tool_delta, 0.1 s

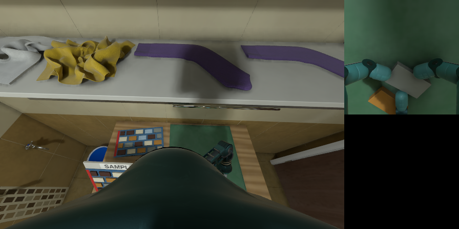R 306 850 116, 1 100 0, -28 0 96, 36, tips 0 -25 135, 23 13 137, -25 14 136. Base. Head 0 57. Camera 861, 0 84 54, 100 0 0

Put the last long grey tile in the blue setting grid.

R502503488500500499485t500504498i486493492m513493493 B500500500 E501500
